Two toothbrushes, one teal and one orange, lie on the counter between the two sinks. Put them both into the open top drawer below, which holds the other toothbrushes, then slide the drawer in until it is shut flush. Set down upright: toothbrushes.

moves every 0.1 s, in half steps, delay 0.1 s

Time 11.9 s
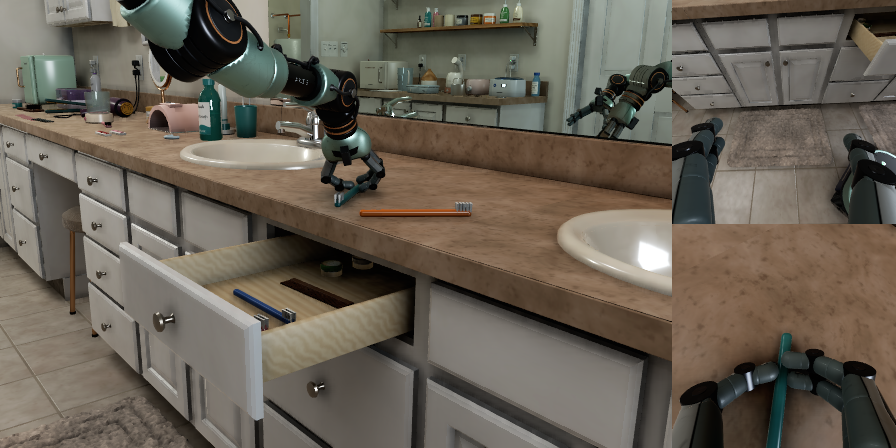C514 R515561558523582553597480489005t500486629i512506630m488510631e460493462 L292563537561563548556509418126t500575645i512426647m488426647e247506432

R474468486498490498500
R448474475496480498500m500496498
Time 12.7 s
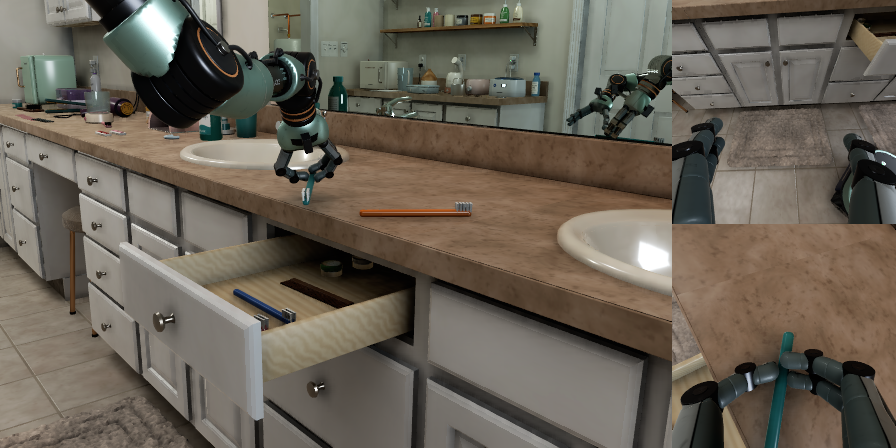C514 R491554545511582557595475517003t500487630i512505629m488510631e462506435 L292563537561563548556508418126t500575645i512426647m488426647e247506432

R405510443506468496500
R411526447504470496500
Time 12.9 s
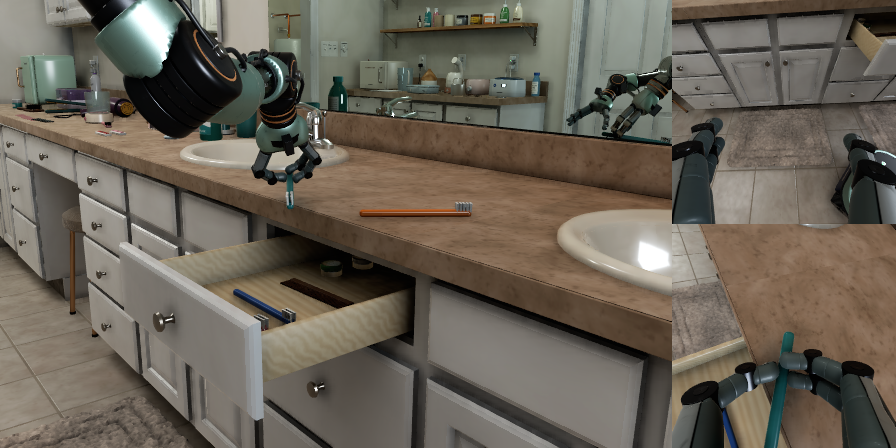C514 R481554539505580560593473527003t500487630i512504629m488510631e463507426 L292563537561563548556509418126t500575645i512426647m488426647e247506432

R421550453502472496500
R433570461500474494500
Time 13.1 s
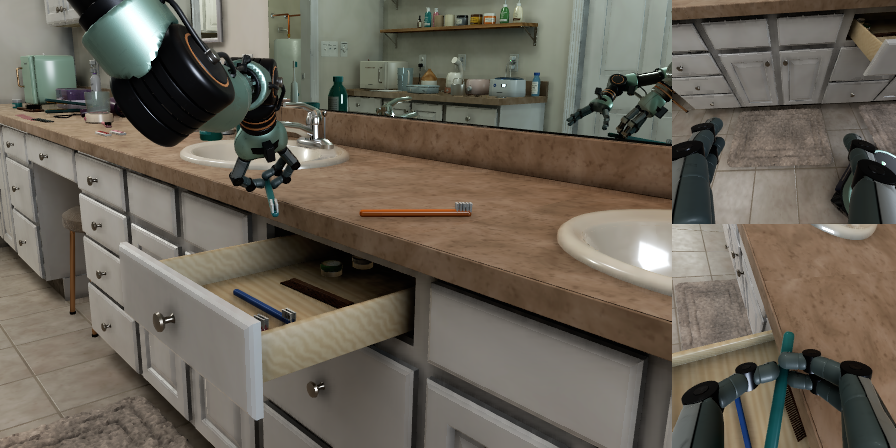C514 R471556534501579561589471536002t500487630i512503629m488510631e461508419 L292563537561563548556509418126t500575645i512426647m488426647e247506432

R446586471498476496500t500504498i500501500m500494497
R456594481496476498500t500502499i500502501
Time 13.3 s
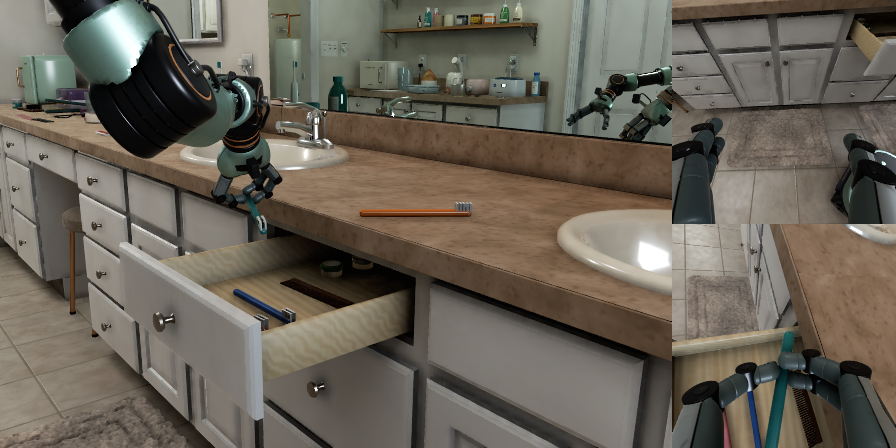C514 R464564530497579561584469544002t500487630i512503629m488510632e456511415 L292563537561563548556509418126t500575645i512426647m488426647e247506432

R470602492492474502500
R484602504490472506500
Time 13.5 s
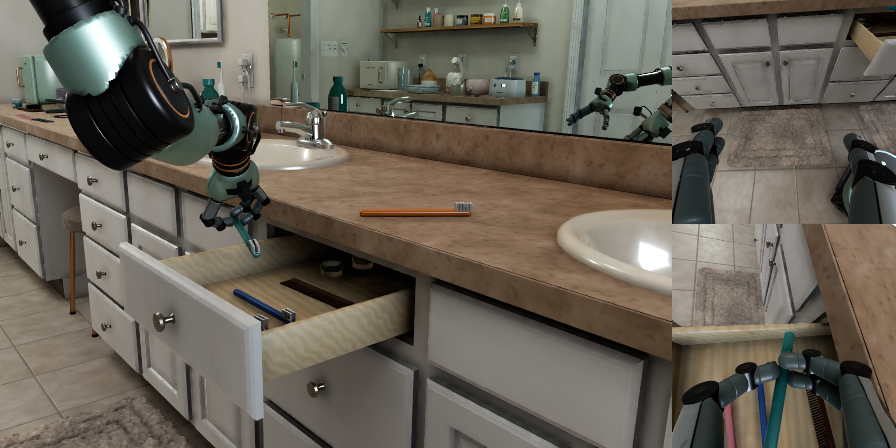C514 R459573527492580560580469552003t500487630i512503629m488510631e451514415 L292563537561563548556509418126t500575645i512426647m488426647e247506432

R500588516490474508500t500504498
R512572522492474510500i500499500
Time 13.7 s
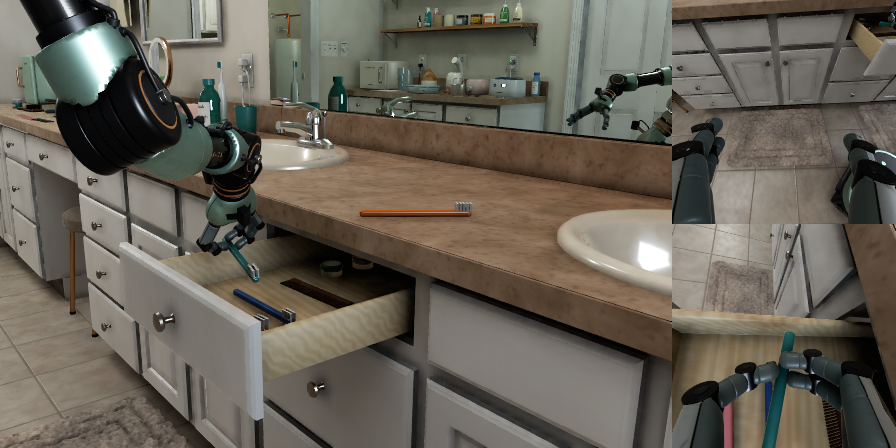C514 R457585528485582556575473560003t500487630i512504629m488510631e448516421 L292563537561563548556509418126t500575645i512426647m488426647e247506432

R514554520494480510500t500505497m500494497
R512536512498488508500
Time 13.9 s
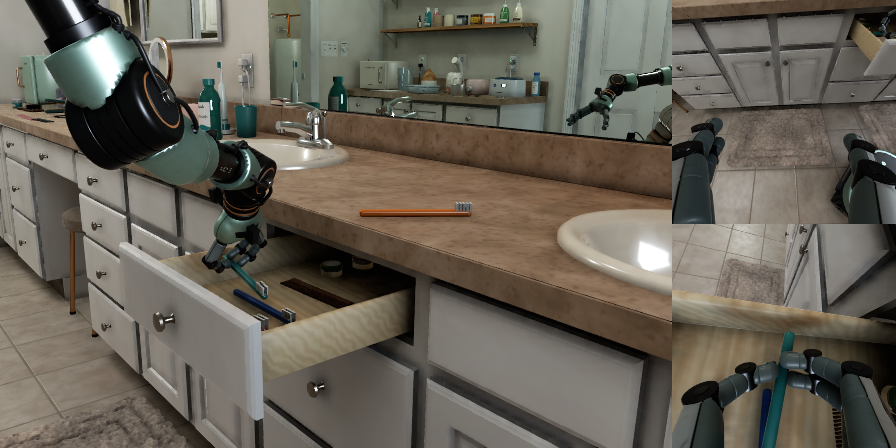C514 R457593530477582552570477568003t500487630i512504629m488510631e447515430 L292563537561563548556509418126t500575645i512426647m488426647e247506432

R506518504t500506496i500499499m500493496
R502504500500498500500t500505497
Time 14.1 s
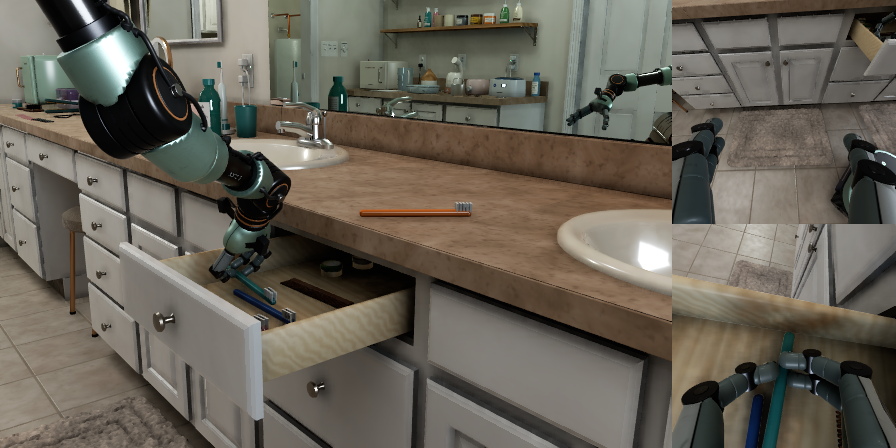C514 R458597532471582550567480571003t500487630i512503629m488510631e447514437 L292563537561563548556508418126t500575645i512426647m488426647e247506432

R500498498t500503498i500501500m500495497
Ri500502501
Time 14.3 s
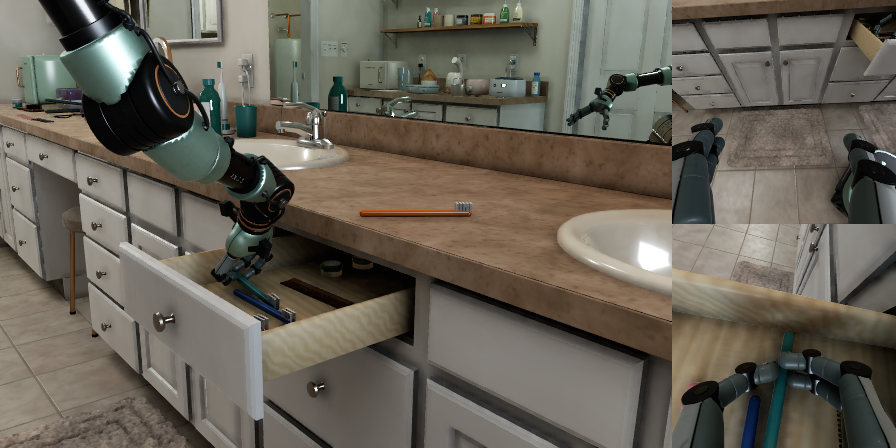C514 R459598532471582550567480572002t500487630i512503629m488510631e447514438 L292563537561563548556509418126t500575645i512426647m488426647e247506432

hold
hold
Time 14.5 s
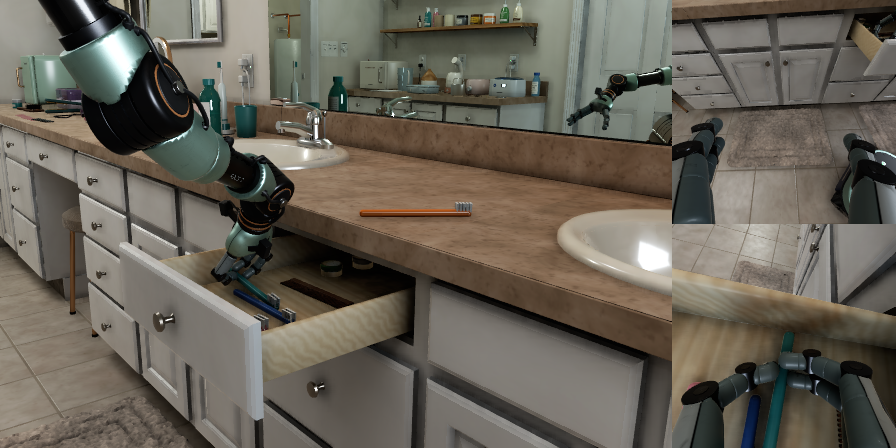C514 R459598532471582549567480572003t500487630i512504629m488510631e447514438 L292563537561563548556509418126t500575645i512426647m488426647e247506432

R502498498
hold
hold
